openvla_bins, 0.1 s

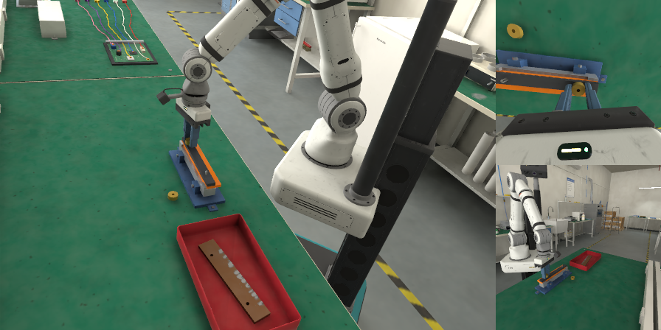R -163 -72 1096, -16 80 58, -58 -55 59, 25. Base. Camera 689, 15 -80 -59

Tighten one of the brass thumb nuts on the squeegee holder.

128 128 128 127 131 130 88 128 128 128
